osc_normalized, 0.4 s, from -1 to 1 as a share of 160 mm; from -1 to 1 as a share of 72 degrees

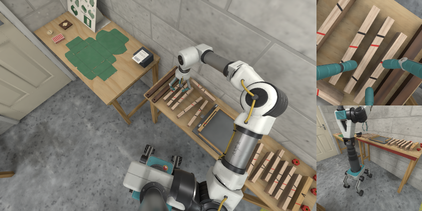R 579 43 943, 0 0 -100, 38 93 0, 51, tips 0 -31 200, 28 16 200, -28 17 200. Base. Head 20 69. Camera 111 15 1784, 34 12 -93, 34 -94 0

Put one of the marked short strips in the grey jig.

[-0.007, 0.001, 0.003, 0.000, 0.000, 0.000, 0.62, 0.000, 0.021, -0.003, -0.026, -0.014, -0.003, 0.025, -0.018, -0.003, 0.000, 0.000, 0.000, 0.000, 0.000]
